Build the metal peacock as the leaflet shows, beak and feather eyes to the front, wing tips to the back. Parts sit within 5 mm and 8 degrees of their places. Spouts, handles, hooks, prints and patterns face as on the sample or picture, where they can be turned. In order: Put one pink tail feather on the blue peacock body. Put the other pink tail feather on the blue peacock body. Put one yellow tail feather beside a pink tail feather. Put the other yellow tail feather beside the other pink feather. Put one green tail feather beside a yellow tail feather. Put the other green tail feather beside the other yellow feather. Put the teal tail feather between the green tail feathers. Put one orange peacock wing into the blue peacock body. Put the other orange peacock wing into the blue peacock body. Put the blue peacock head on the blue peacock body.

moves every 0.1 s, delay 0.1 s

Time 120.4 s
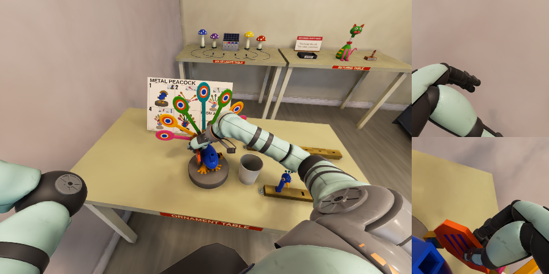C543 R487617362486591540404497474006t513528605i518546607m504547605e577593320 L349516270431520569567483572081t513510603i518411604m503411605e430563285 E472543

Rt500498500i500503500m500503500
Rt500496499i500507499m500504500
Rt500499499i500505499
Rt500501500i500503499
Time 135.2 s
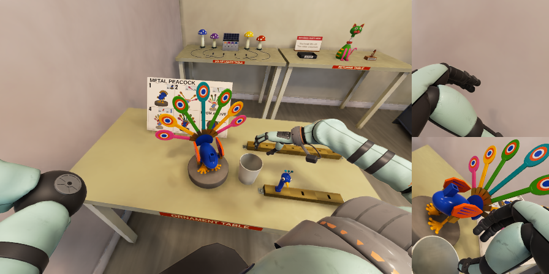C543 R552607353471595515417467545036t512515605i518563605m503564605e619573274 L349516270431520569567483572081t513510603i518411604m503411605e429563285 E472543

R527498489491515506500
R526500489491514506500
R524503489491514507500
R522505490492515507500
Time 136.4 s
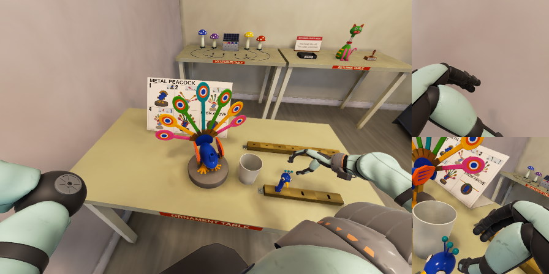C543 R580617341448585505477480595036t512515605i518563605m503564605e618574245 L349516270431519569567483572081t513510603i518411604m503411605e429563285 E472543

R506522492491515507500
R504524491492515506500
R503525492492514506500
R501521494493511505500
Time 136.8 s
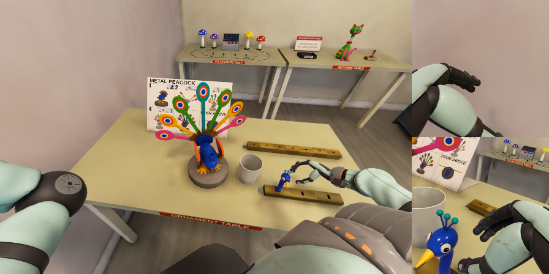C543 R583627337440580507501492600036t512515605i518563605m503564605e617575241 L349516270431519569567483572081t513510603i518411604m503411605e429563285 E472543

R500515496495508503500
R499508497497504502500
hold
hold
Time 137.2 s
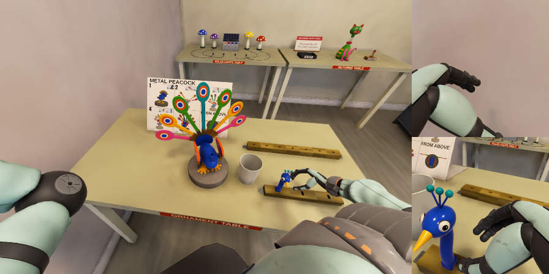C543 R583635336436576509514500599036t512515605i518563605m503564605e616576241 L349516270431519569567483572081t513510603i518411604m503411605e429563285 E472543

hold
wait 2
R499498501
hold
hold
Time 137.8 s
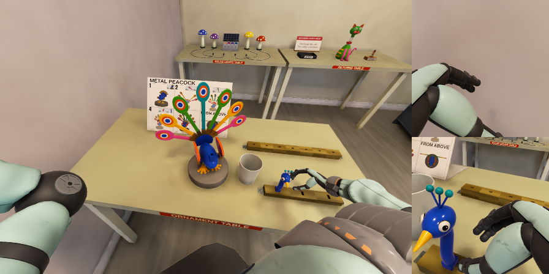C543 R583635336436576509514500599036t512515605i518563605m503564605e616576241 L349516270431519569567483572081t513510603i518411604m503411605e429563285 E472543

hold
Rt500499500i499501500m500499500
Rt500494501i499508501m500491496
Rt500485501i497516501m501481483
Rt500479499i496521499m501476468
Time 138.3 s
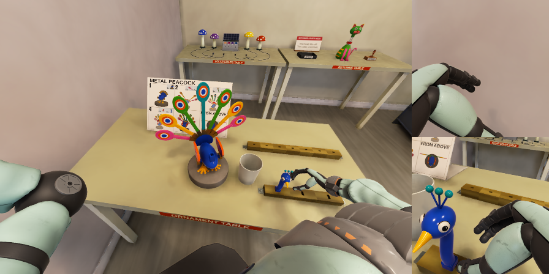C543 R583635336436576509514500599039t512512605i517568606m503558603e616576241 L349516270431519569567483572081t513510603i518411604m503411605e429563285 E472543

Rt500481497i496517497m501483464
Rm501492478
hold
Rm501500496
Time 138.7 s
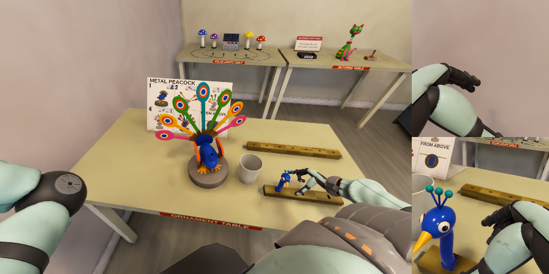C543 R583635336436576509514500599057t512491603i513586605m505536566e616576241 L349516270431519569567483572081t513510603i518411604m503411605e429563285 E472543

Rt500499500
hold
Rm500500499
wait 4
R497504499t500508502i500497501
R494510500t500514502i500491501
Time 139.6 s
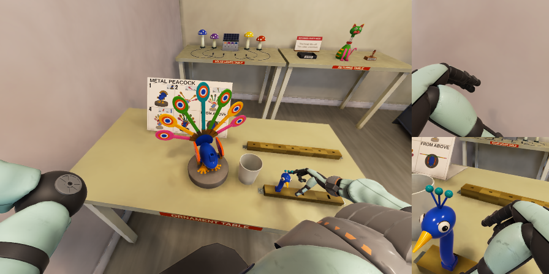C543 R583635336436576509514500599059t512490603i513586605m506537563e616576241 L349516270431519569567483572081t513510603i518411604m503411605e429563285 E472543

R493511500t500516501i500488500
R492511500t500512500i500490499
R492510500t500509499i500491499
R493508501t500505500i500490500
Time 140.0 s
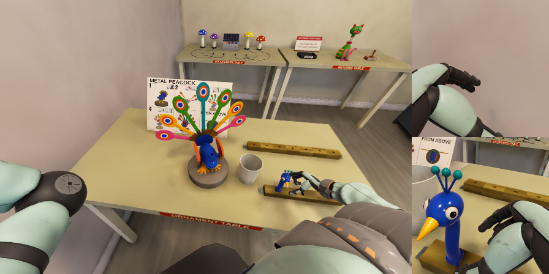C543 R580641336436576509514500599035t512507605i513573605m506537563e615579242 L349516270431519569567483572081t513510603i518411604m503411605e429563285 E472543

R493507500t500505500i500494500
R493507500500501499500t500504500i500495500
R493507500
R493506500t500503500
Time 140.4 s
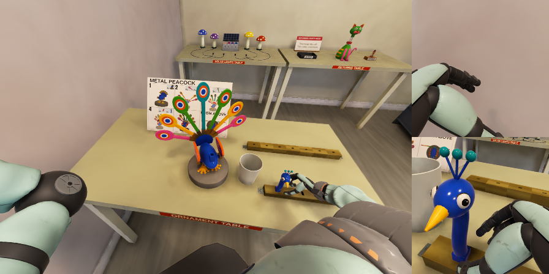C543 R577645337437577509514500599025t512513604i513564605m506537563e614582244 L349516270431519569567483572081t513510603i518411604m503411605e429563285 E472543

R493506500t500503500i500496500m500500499
R493506500t500501500i500499500m499500500
R493505500t500503500i500497500
R494504500t500501500i500502500
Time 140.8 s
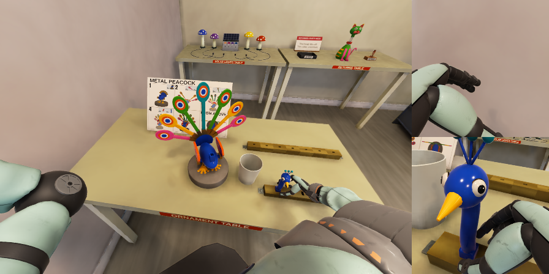C543 R574648337437577509514500599022t513515604i513562605m505536562e613584245 L349516270431519569567483572081t513510603i518411604m503411605e429563285 E472543

R497502500
Rt500499500
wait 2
Rt500505500i500496500m501500500
hold
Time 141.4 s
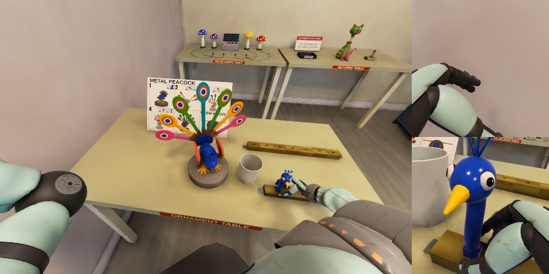C543 R573649337437577509514500599023t513515604i513564605m505536562e613585246 L349516270431519569567483572081t513510603i518411604m503411605e429563285 E472543

Rt500505500i500496500
Rt500504500i500496500
Rt500504500i500496500
Rt500504500i500496500
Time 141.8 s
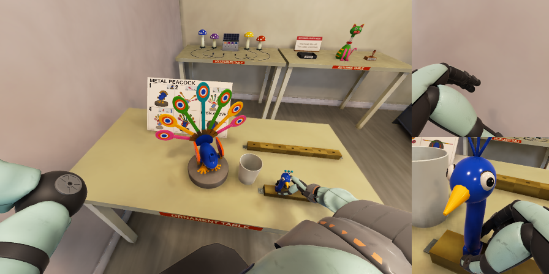C543 R573649337437577509514500599014t513521605i513558605m506536562e613585246 L349516270431519569567483572081t513510603i518411604m503411605e429563285 E472543

Rt500504500i500496500
Rt500504500i500496500
Rt500499500i500495500
Rt500505499i500495499
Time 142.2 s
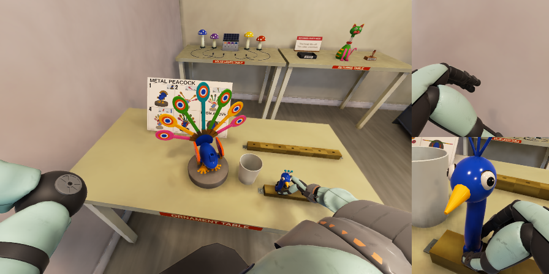C543 R573649337437577509514500599009t513524605i513555606m506536562e613585246 L349516270431519569567483572081t513510603i518411604m503411605e429563285 E472543

Rt501516495i502486495m500500498
Rt503526490i504479491m500500497
R499494499t503527488i504477489
R499487499i502476489m500500497
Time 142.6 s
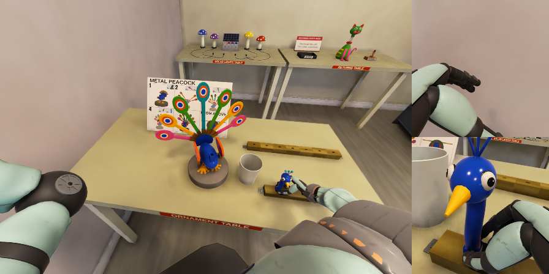C543 R574649337437577509514500599006t513526604i518552605m506537560e613584246 L349516270431519569567483572081t513510603i518411604m503411605e429563285 E472543

R498479501t503526489m500500497
R497473502500499500500t505525490
R492468507500497500500m500500497
R485463515500496500500
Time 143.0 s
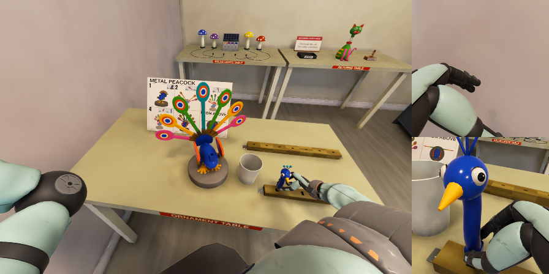C543 R573640338437577508513500599006t512526604i513553605m506537557e617577247 L349516270430519569567483572081t513510603i518411604m503411605e429563285 E472543

R480460521500494500500
R476459522500493500500t504526489m500500498
R472460521500493501500
R468461520501492501500
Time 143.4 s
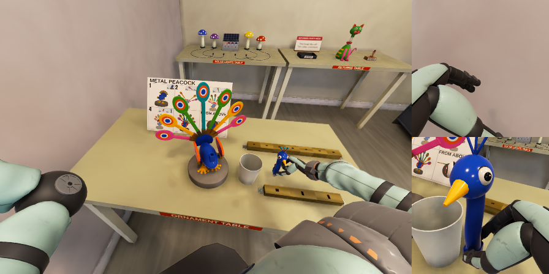C543 R565625346437577503506501600006t513526604i513553605m506537555e621570257 L349516270430519569567483572081t513510603i518411604m503411605e429563285 E472543

R464464518501492500500m500501499
R459468514500492500500
R456474510500492500500
R453479507500492500500
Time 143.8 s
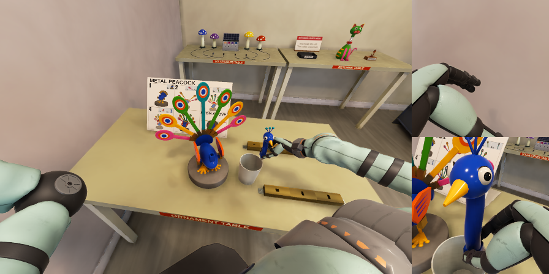C543 R550610354436577495494501600007t513526604i513553605m506537553e621563273 L349516270430520569567483572081t513510603i518411604m503411605e429563285 E472543

R450485503500493500500e489500539
R449490500500493501500
R448493498500493501500
R448493497500493500500
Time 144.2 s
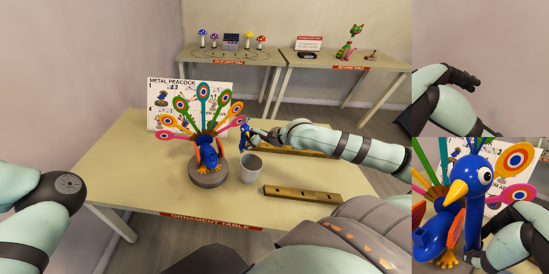C543 R526604356437577487481501598007t513526604i513553605m506538553e615563295 L349516270430520569567483572081t513510603i518411604m503411605e429563285 E472543

R450494498501494500500
R455495500501494501500
R468501500500495501500
R485509499
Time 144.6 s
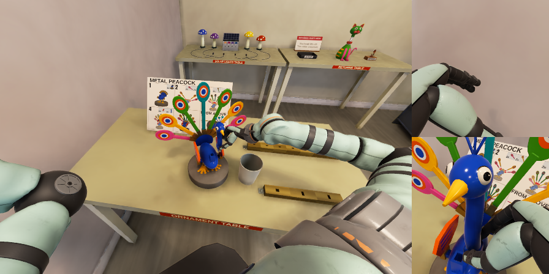C543 R506602356439577482472500596007t513526604i513553605m506538553e605572308 L349516270430520569567483572081t513510603i518411604m503411605e430563285 E472543

R496510497
hold
hold
hold
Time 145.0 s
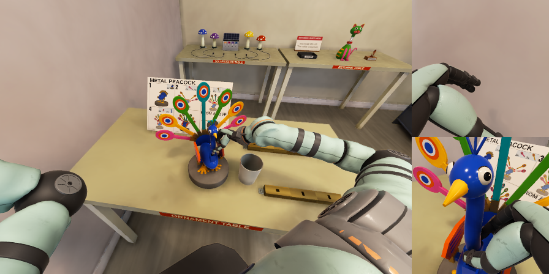C543 R504606355439577481471500596007t513526604i513553605m506538553e604574308 L349516270430519569567483572081t513510603i518411604m503411605e429563285 E472543

hold
R498499499501500502500
R499500499502500504500
R500501498502500503500
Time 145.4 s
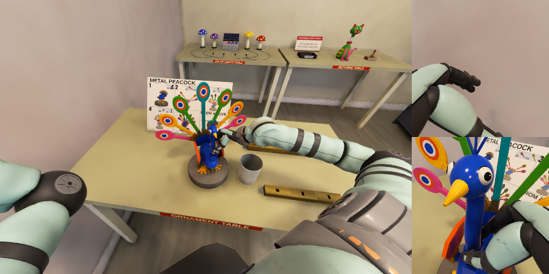C543 R504606356437576482471499596007t513526604i513553605m506538553e604576306 L349516270431520569567483572081t513510603i518411604m503411605e430563285 E472543

R500501497502500502500
R499500497501500502500
R499499498
R499499499
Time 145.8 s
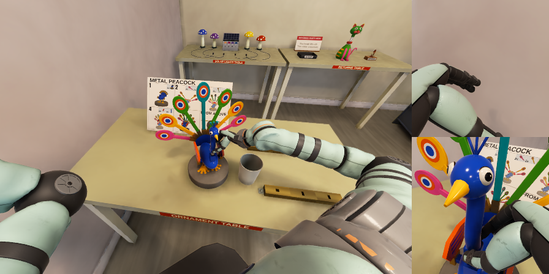C543 R503607355435574483471496596007t513526604i513553605m506538553e604578305 L349516270431519569567483572081t513510603i518411604m503411605e429563285 E472543

hold
hold
hold
hold
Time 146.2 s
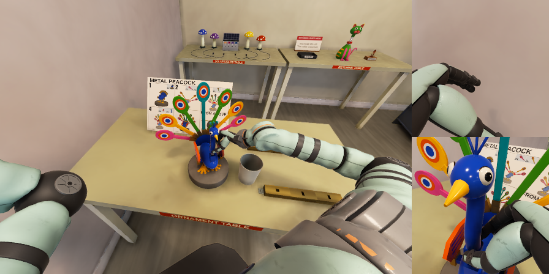C543 R503607355435574483471496596007t513526604i513553605m506538553e604578305 L349516270431520569567483572081t513510603i518411604m503411605e429563285 E472543

hold
R500498498
R500498497
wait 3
R500499499
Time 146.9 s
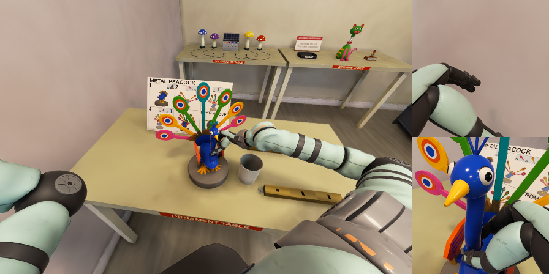C543 R504607355435574483471496596007t513526604i513553605m506538553e604578305 L349516270431520569567483572081t513510603i518411604m503411605e429563285 E472543

R500500499
R499502499
R499503499
hold
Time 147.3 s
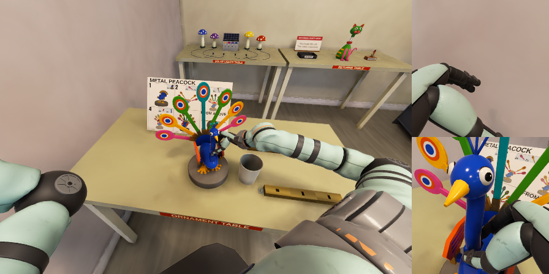C543 R503608355435574483471496596007t513526604i513553605m506538553e604578305 L349516270431520569567483572081t513510603i518411604m503411605e429563285 E472543

R500499498e499504498
hold
hold
R499503498
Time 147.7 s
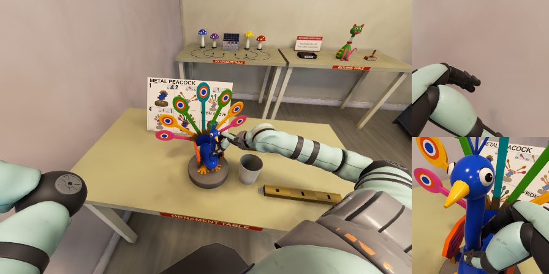C543 R504609355435574483471496596007t513526604i513553605m506538553e604580304 L349516270431520569567483572081t513510603i518411604m503411605e430563285 E472543

R499506498
R499507499
R500506499
R500503498
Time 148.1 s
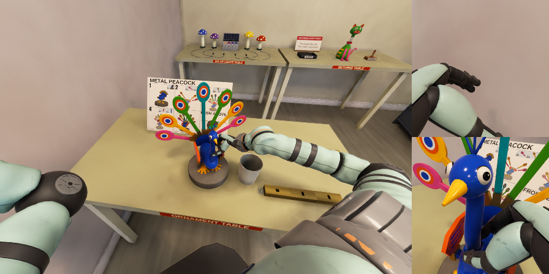C543 R503612355435574483471496596007t513526604i513553605m506538553e603582303 L349516270431520569567483572081t513510603i518411604m503411605e430563285 E472543

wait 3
Rt501514496i502487496
Rt500501500i500500501
Rt500499500i500501500
Rt500499500i500501500
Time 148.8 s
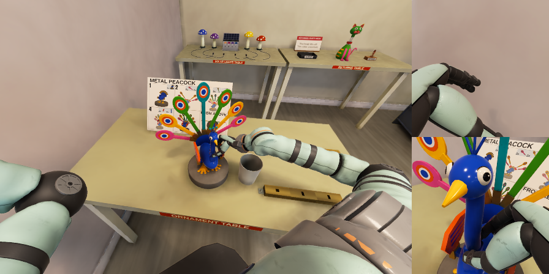C543 R503612355435574483471496596008t512525604i513554606m506538553e603582303 L349516270431520569567483572081t513510603i518411604m503411605e430563285 E472543

R499499499t500498499i500501499
Rt500497500i500502500
Rt500492500i500507500m500499503
Rt500494500i500506500m500499506
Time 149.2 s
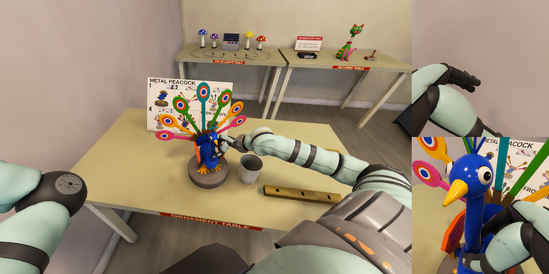C543 R503612355435574483471496596012t512522604i513556605m506538553e603582303 L349516270431520569567483572081t513510603i518411604m503411605e430563285 E472543

Rm500499506
Rm499500505
R503494499t500498500i500502500m499500504
R509487501
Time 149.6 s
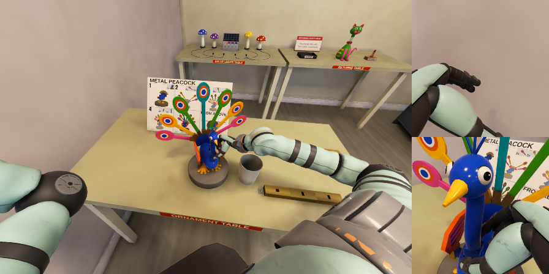C543 R503612355435574483471496596020t512517604i513562605m505536560e603582303 L349516270431520569567483572081t513510603i518411604m503411605e430563285 E472543

R517478503i500501500
R524469505
R527461507t501495500i500505500
R528456508t501489500i500511500e515446493
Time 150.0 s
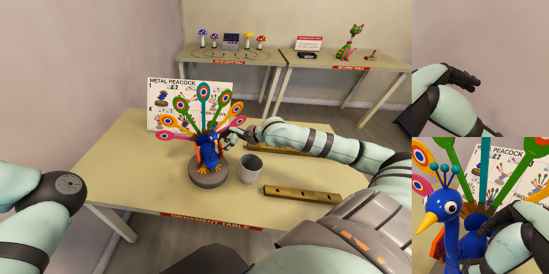C543 R514599358435574483471496596023t512514604i513564605m505536562e611564302 L349516270431520569567483572081t513510603i518411604m503411605e429563285 E472543

R528454508t500488500i500511500e512452489
R527452508t500492500e510471487
R525453507
R526455507
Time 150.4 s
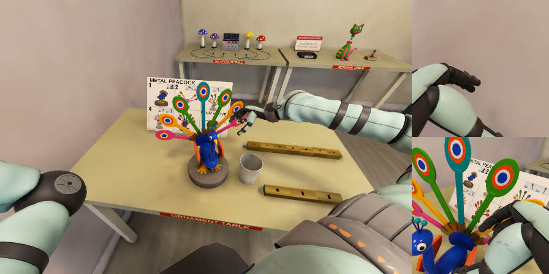C543 R526580363435574483471496596039t513504604i513575605m505536562e615550297 L349516270431519569567483572081t513510603i518411604m503411605e429563285 E472543

R523463506
R517472504
R510483502
R504492500
